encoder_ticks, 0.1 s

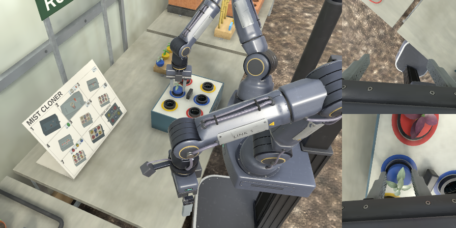R joints 29 32 31 119 -55 47 127, 391 -231 135, 1 -1 -100, -100 -9 -1, 45. L joints 4 -4 -19 106 -21 71 4, 320 400 325, 0 0 -100, 35 -94 0, 110. Torso joints 583. Base. Camera 312 792 1025, 7 -69 -72, -99 -13 3
2375,2415,2404,3404,1424,2578,3494,45,2089,2002,1834,3258,1810,2851,2089,110,583,0,0,2048

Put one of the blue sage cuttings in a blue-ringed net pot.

2375,2414,2405,3404,1425,2578,3493,58,2089,2001,1834,3258,1809,2852,2089,110,583,0,0,2048
